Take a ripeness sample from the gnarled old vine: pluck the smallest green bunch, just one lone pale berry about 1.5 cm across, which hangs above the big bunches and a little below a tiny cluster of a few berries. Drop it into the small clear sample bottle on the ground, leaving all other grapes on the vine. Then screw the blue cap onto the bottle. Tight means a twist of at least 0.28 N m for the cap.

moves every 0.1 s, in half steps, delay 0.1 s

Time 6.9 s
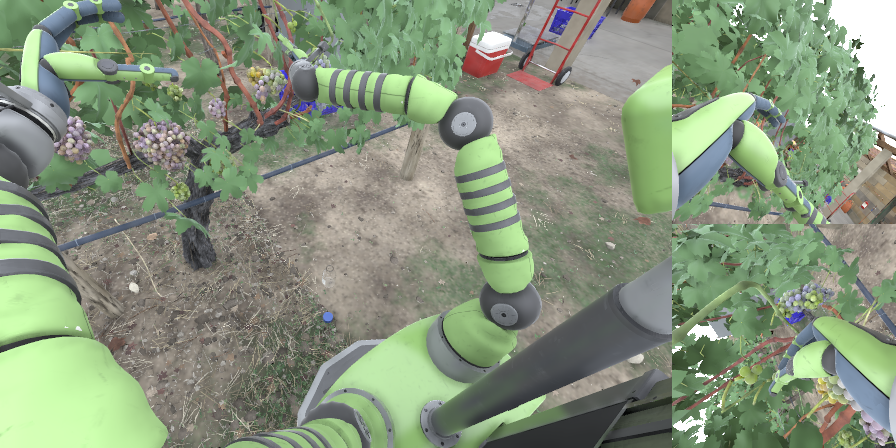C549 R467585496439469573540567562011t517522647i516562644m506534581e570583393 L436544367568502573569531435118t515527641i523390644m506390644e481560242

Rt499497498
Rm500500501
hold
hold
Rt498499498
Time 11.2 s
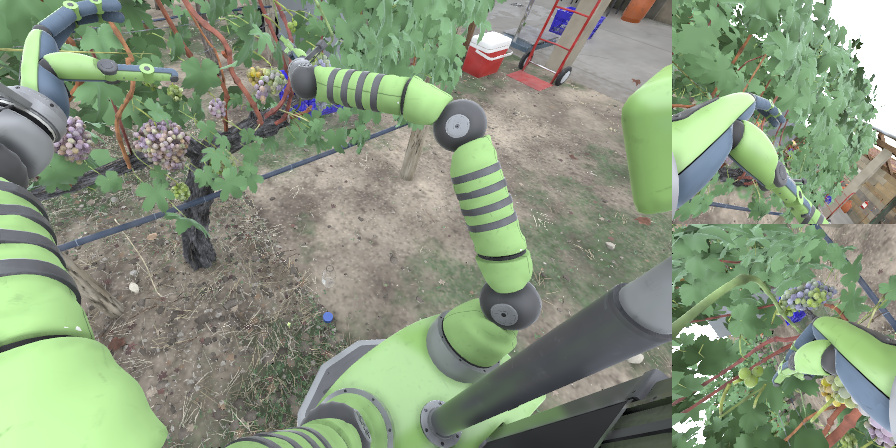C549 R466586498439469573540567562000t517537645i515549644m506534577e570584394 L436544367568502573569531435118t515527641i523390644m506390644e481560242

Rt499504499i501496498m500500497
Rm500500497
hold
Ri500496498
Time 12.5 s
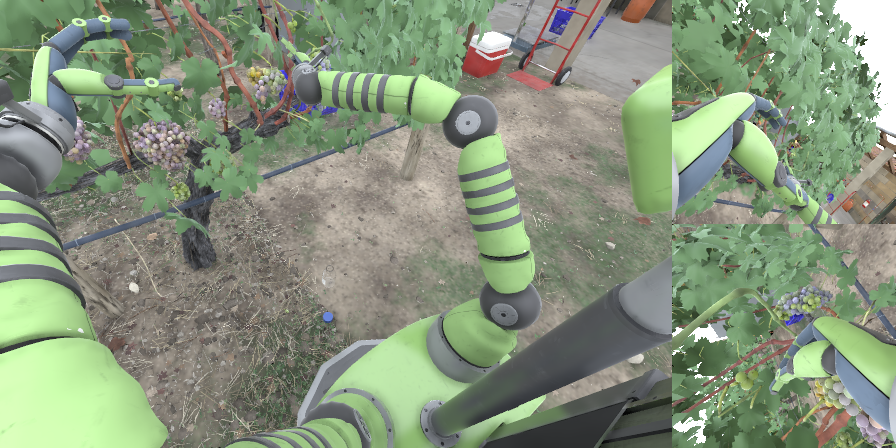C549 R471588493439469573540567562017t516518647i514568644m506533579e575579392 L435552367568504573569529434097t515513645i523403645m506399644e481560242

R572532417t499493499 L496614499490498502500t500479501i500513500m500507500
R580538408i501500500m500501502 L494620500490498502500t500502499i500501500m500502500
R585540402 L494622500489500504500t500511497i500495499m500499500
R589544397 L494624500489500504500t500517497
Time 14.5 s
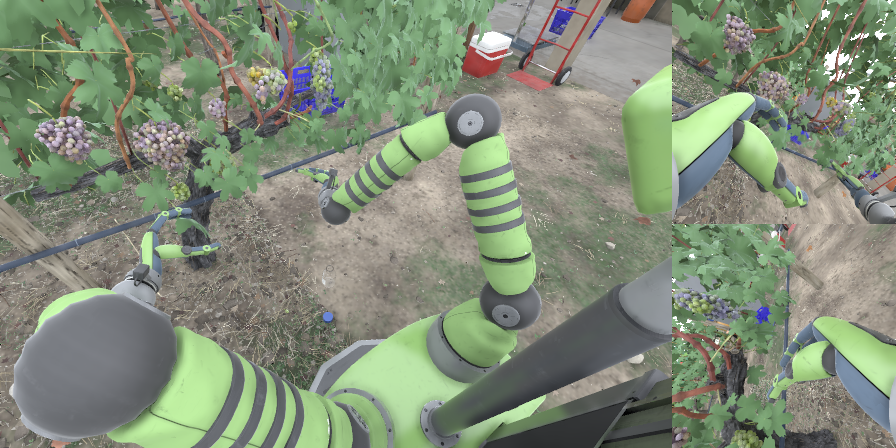C549 R485666446426517565566538565022t517514646i515569644m506533581e572578389 L429649368563527573572515432103t515518643i523401643m506400644e459567271

R476634466496484465500 L494622500487496502500
R476634466496484465500i500499499 L494622500489496504500
R478634467496484465500 L494624500489496504500e447558573
R475634468496482465500m500501500 L494624500490496502500
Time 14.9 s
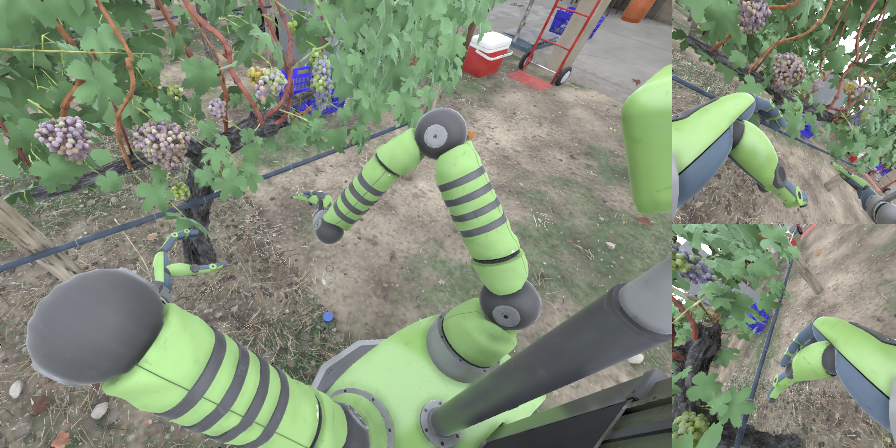C549 R481688441426533558566526570022t517514646i515568644m506533581e560588392 L428669369561532572573512433103t515518643i523401643m506400644e450574281

R475634468496482465500 L496624502490498502500
R475634468496480465500 L496622502490498502500
R475634468495480466500 L495622503489496504500
R475636468495478466500 L493622502489496504500
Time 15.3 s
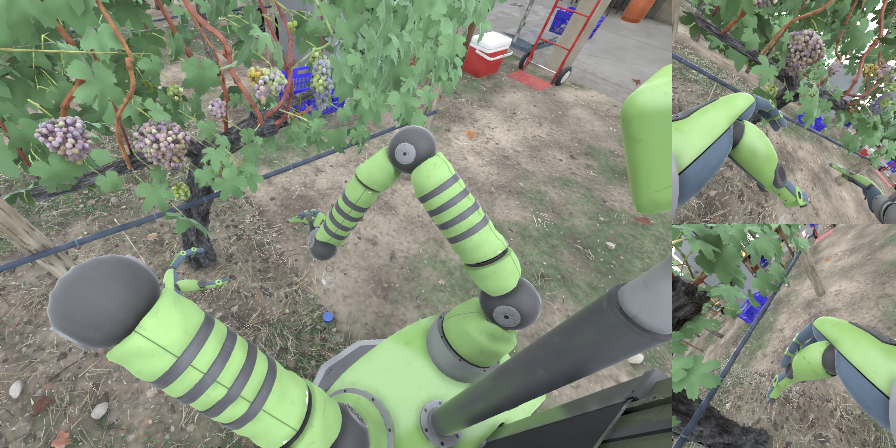C549 R477713435429550549562513577022t517514646i515568643m506533581e546603394 L426691369559537571574509434103t515518643i523401643m506400644e440588294

R475636468495478469500 L495622503489496504500
R474634469495476469500 L494622500490496502500
R474636469495476469500 L494622500490496502500
R475634471495474469500 L494624500490496502500
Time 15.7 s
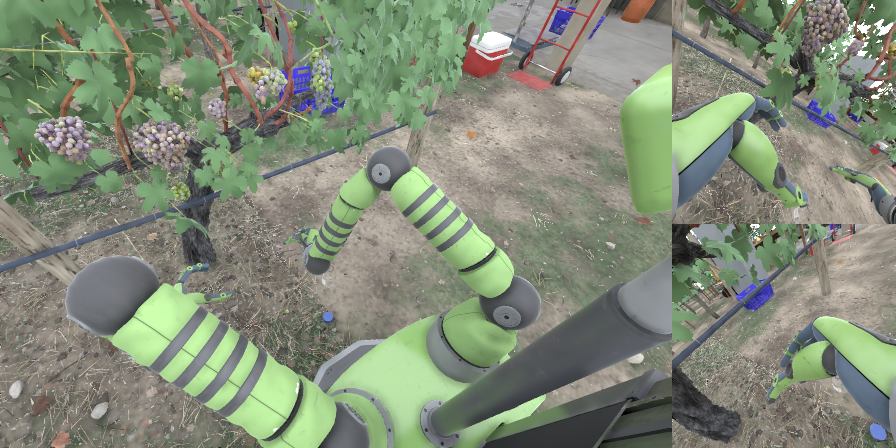C549 R472736429433563539554505584022t517514646i515568643m506533581e536617393 L425711369558542570575506435103t515518643i523401643m506400644e432601302

R475636468495474469500 L494624500489496504500e468598549
R474636469494474471500t499497500 L496622502489496504500e474600549
R474636469492474472500 L496622502489496504500
R472636468492472472500 L494622500490494502500
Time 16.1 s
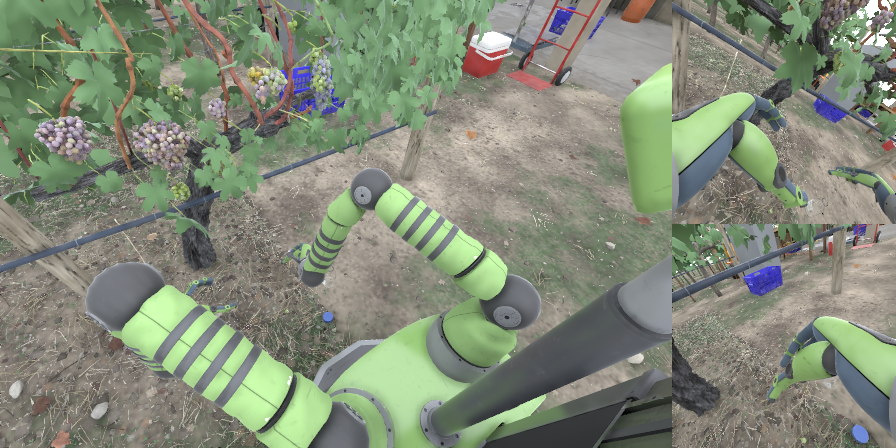C549 R469756424439574529543500590023t516513646i515568643m506533581e531629392 L424729369556546569576504436103t515518643i523401643m506400644e428613308

R472636468492472472500t499499500 L493622502492494503500
R474634469491472474500 L493618502492494503500
R475626473491474476500 L496606502492496503500
R479612476493476481500 L496590502492498503500
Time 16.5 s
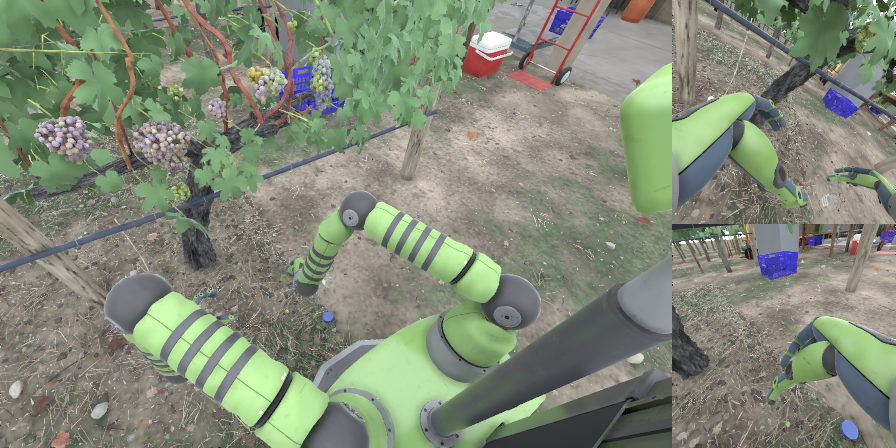C549 R464781418448584516527499596024t516511647i515568643m506533581e524649388 L422751370553550568578501438103t515518643i523401643m506400644e424633314

R483586480495480485500 L497568500493498502500
R489558485496486489500 L497546500
R494532492 L500526500
hold
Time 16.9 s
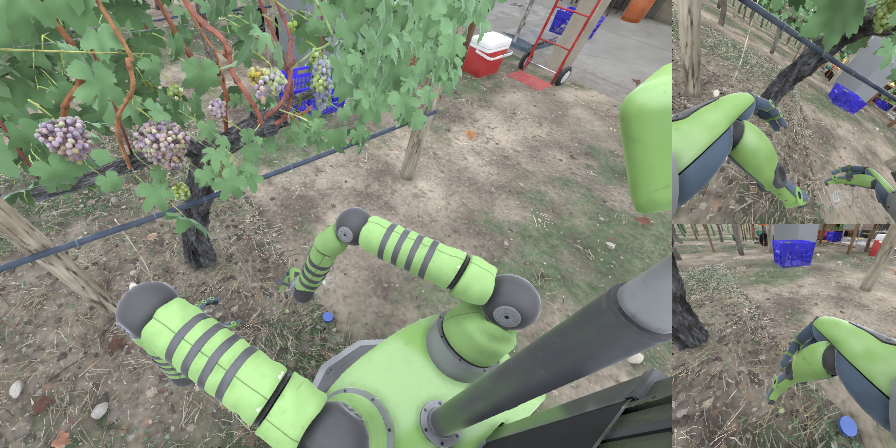C549 R462793415454588509519500598024t516511647i515568643m506533581e523658386 L422760370552553567579500438103t515518643i523401643m506400644e423641315

hold
hold
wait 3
R500496500 L503494500
hold
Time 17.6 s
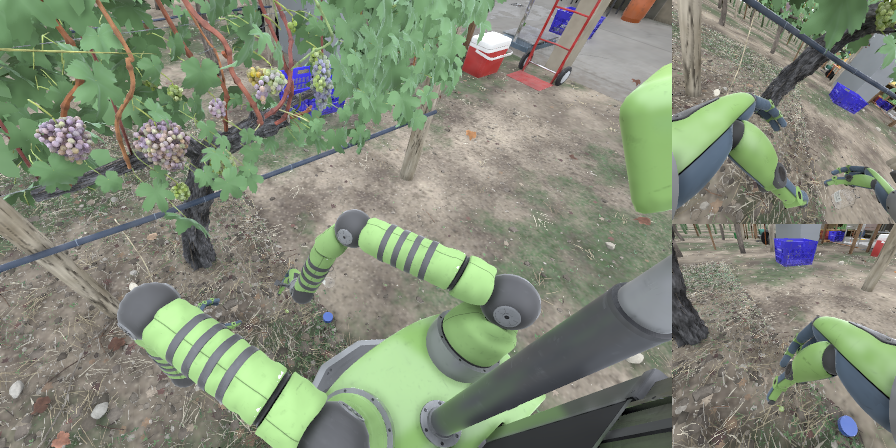C549 R462793415454588509518500598024t516511647i515568643m506533581e523659386 L422761370552553567579500439103t515518643i523401643m506400644e423641315

hold
R500498500
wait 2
R500502500 L501500498
R500510500e502514504 L501510498e502514504
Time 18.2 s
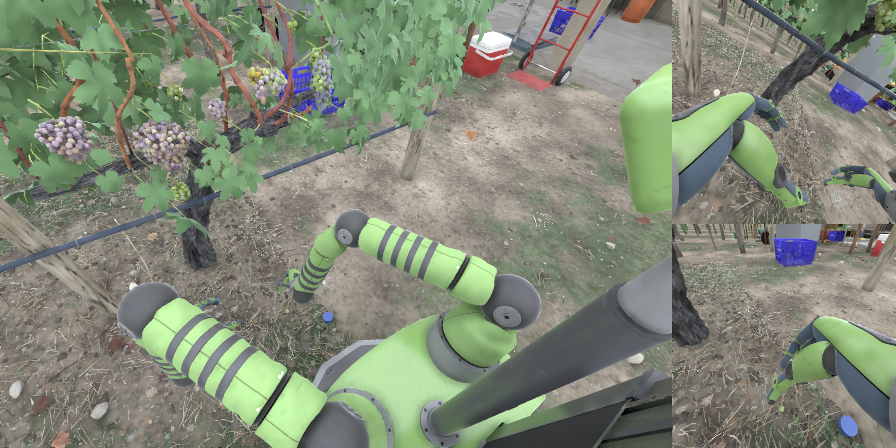C549 R462793415454588509518500598024t516511647i515568643m506533581e523659386 L422760370552553567579500439103t515518643i523401643m506400644e424641315

R500524500e502528504 L501524498e502528504
R501540498e502544504 L500540500e502544504
R501552498e502556501 L500552500e500556503
R500560500e500564500 L500560500e499562502
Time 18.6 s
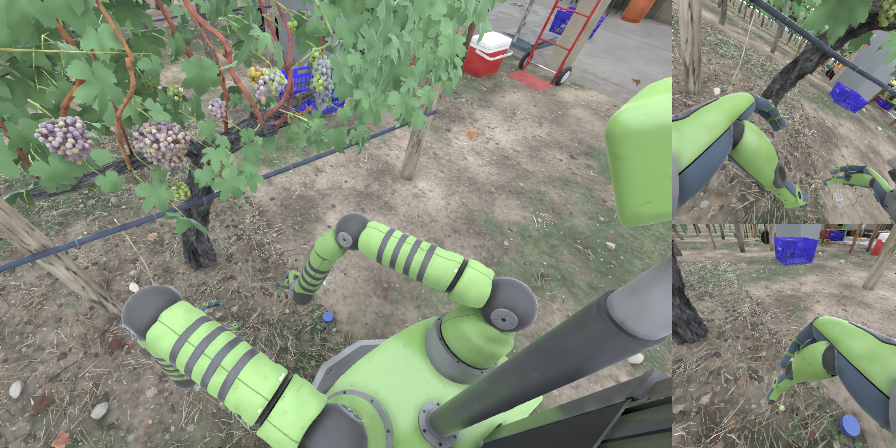C549 R462799415454588509518500598024t516511647i515568643m506533581e523665386 L422766370552553567579500438103t515518643i523401643m506400644e424646316

R502562501e500566500 L501562498e499566502
R502564501e500566500 L501562498e500566500
R503560500e500564500 L500558500e500562500
R501562498e500564500 L500560500e500564500
